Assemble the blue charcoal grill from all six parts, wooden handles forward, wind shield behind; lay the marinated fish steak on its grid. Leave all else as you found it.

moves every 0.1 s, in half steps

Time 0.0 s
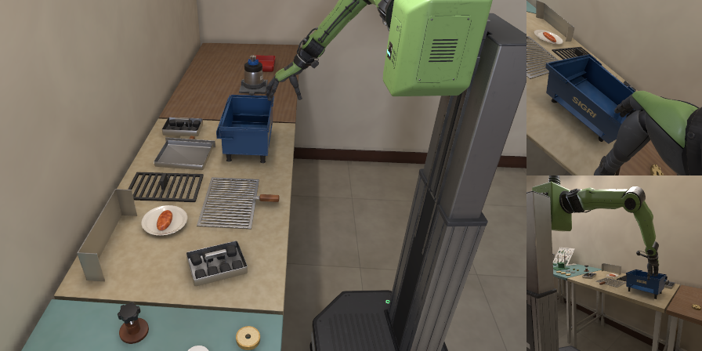C535 R520691661500600500400500498096t515488623i521606624m504606625r487607622e588587649

hold
hold
Ri501500500r500489501
Ri502500500m501500500r500458494
Rm502500500r502437467
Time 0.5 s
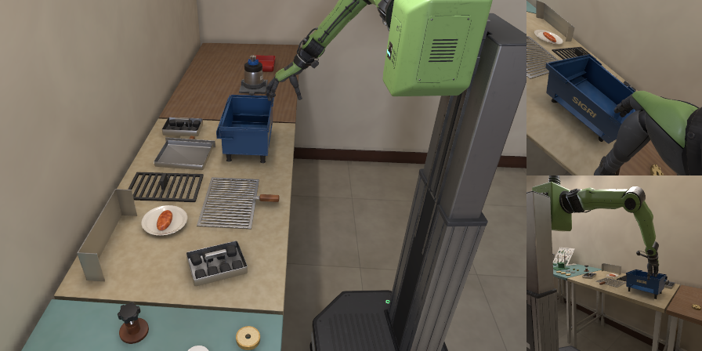C535 R520691661500600500400500498096t515488623i523605624m505606625r487574619e588587649

Rm502500500r503452448
Ri501500500r502481459
Rr501498479
Rr500500492
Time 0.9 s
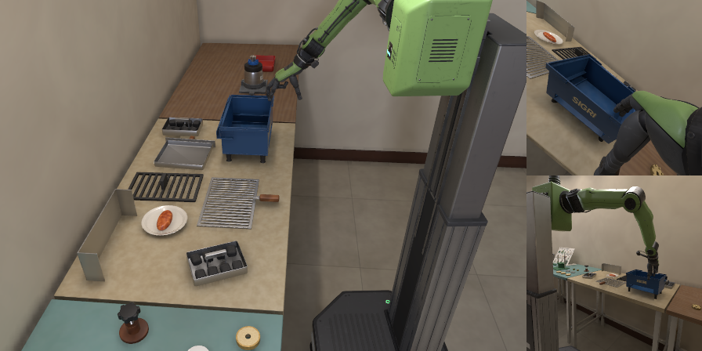C535 R520691661500600500400500498096t515488623i524605624m506606625r490540569e588587649

Rt500501500i500499500m500499500
R507500501498494501500t500509501i500488501m500491500
R517500503494484501500t500511501i500485501m500488500
R533500504489474501500t500514501i500487500m500488500
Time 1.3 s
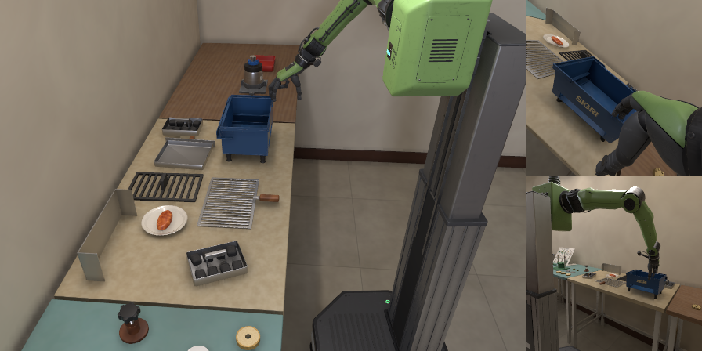C535 R522691661500600497400499490081t515498624i524592625m506596625r490540566e589588649

R548502504489468501500t500512500i500496500m500488500
R567506506487464502500t500505500i500495500m500495500
R584508504488464503500t500505500m500495500
R597506505487464504500t500506500i500497500m500498500
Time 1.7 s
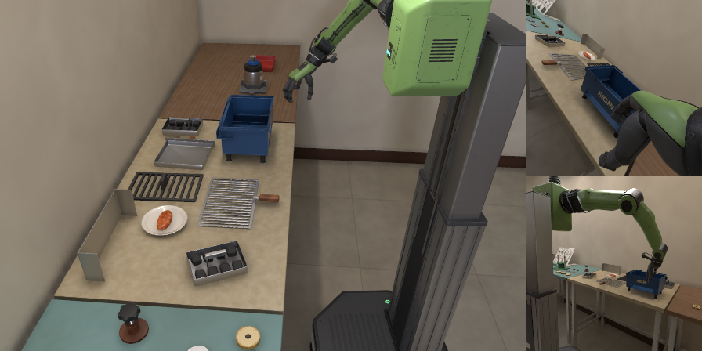C535 R537693662500599488406496465064t515507624i524586625m506587625r490540566e594591649

R606502503487464506500t501518499i500494500m500493499r500500497
R610498503487466510500t500504500i500497500m500497500r500500499
R612494502488470512500t500495500i500501500m501500500r500500501
R614490501489474514500m500502500
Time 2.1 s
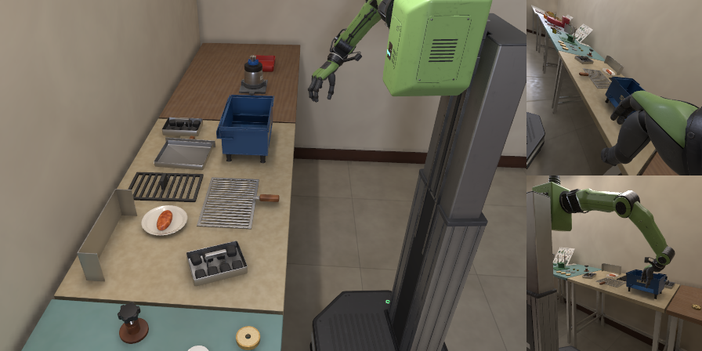C535 R560692663495598480418485445057t515512624i524584625m507584625r490540566e602595648

R613488499493476517500
R615486499493480519500t500498500
R614482497496482520500
R600480497498486519500
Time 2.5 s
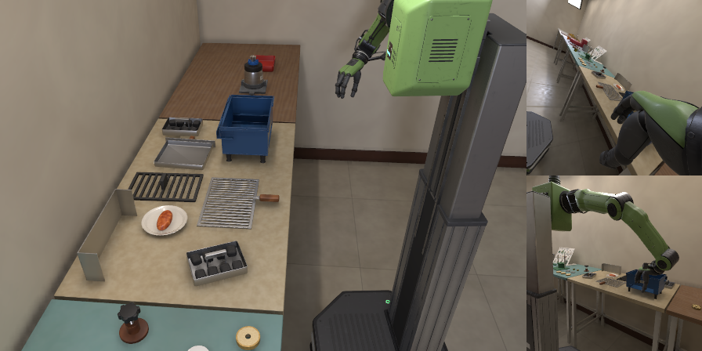C535 R584689663484595475430471435061t515509624i524585625m506585625r490540566e612600645

R578482496499490516500
R547488496500494509500
R519496498
hold
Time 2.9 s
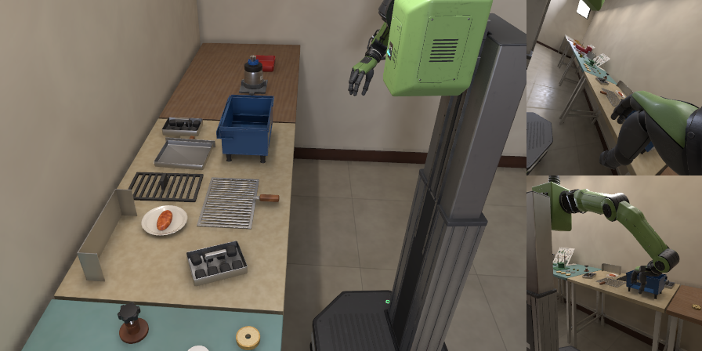C535 R592687662480594474434467433061t515509624i524585625m506585625r490540566e617601643

R499500498
hold
hold
hold
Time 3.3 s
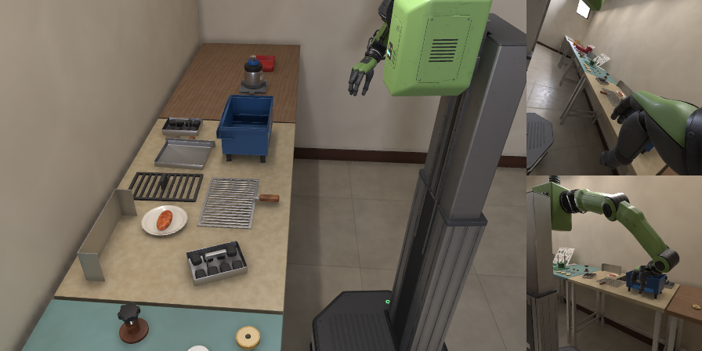C535 R592687662480594474434467433061t515509624i524585625m506585625r490540566e617601643

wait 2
B500500499
B500500494
B500500484
B500500472
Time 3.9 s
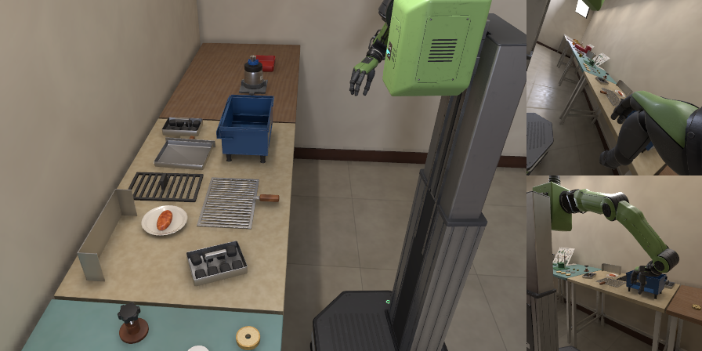C535 R595687663480594474433467434061t515509624i524585625m506585625r490540566e619601643

B500500460
R504500500 B500500451
B500500442
B500500435
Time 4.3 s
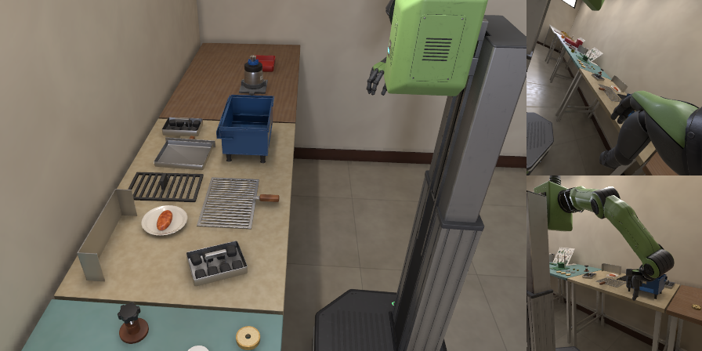C535 R614687664476594477424467444061t515509624i524585625m506585625r490540566e636601641

R502498499 B500500429
B500500424
B500500420
R501500497 B500500418
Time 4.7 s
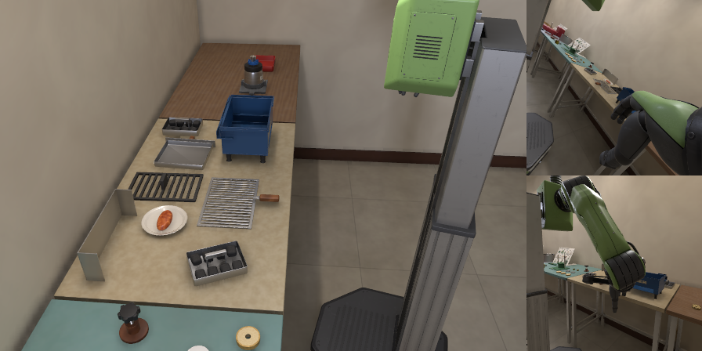C535 R645687659472594483414467462061t515509624i524585625m506585625r490540566e661601632

B500500418
R499500498500502500500 B500500420
B500500423
B500500428
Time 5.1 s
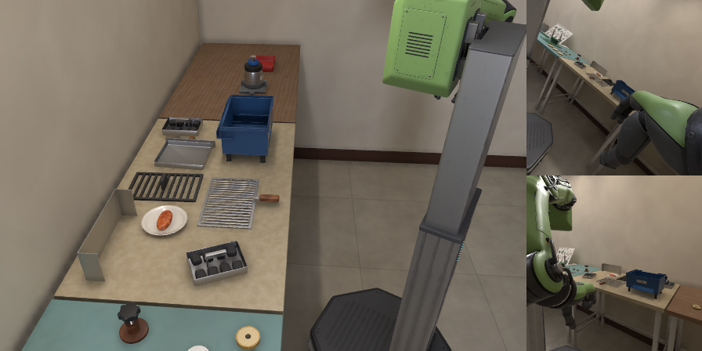C535 R676687647468594490407467484061t515509624i524585625m506585625r490540566e685602617

B500500433
B500500441
B500500450
B500500460
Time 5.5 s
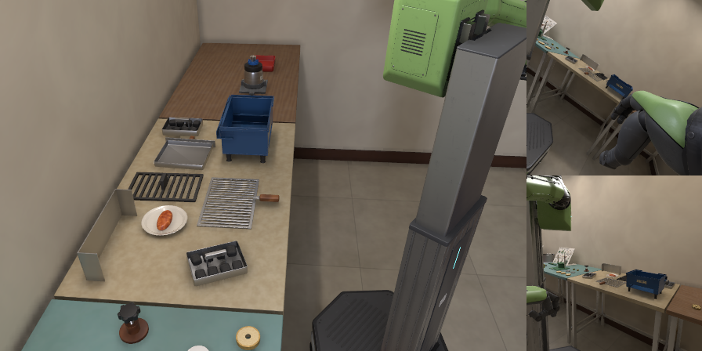C535 R697687634467594496406467500061t515509624i524585625m506585625r490540566e701602603

R496498502 B500500470
R496498502500498500500 B500500481
hold
R496500502 B506500499
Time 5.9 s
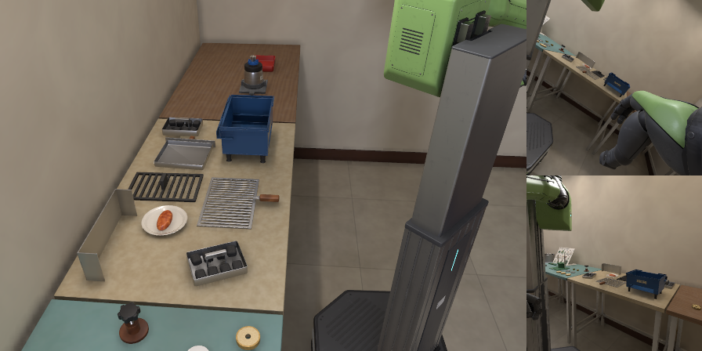C535 R704687628466594498406467505061t515509624i524585625m506585625r490540566e706601597

B516500501
B528500500
B538500500
B548500500
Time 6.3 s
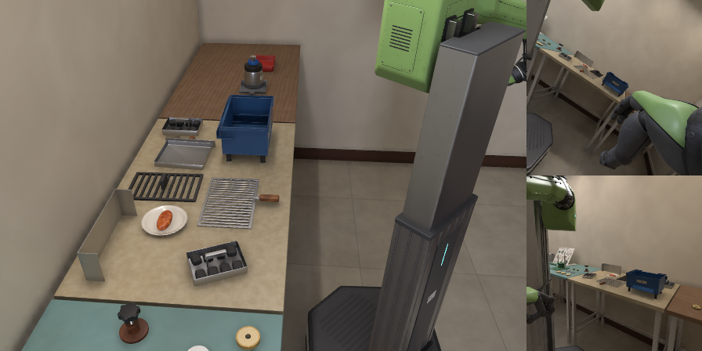C535 R697687636466594498406467505061t515509624i524585625m506585625r490540566e699601605

B556500500
B562500500
B566500500
B568500500
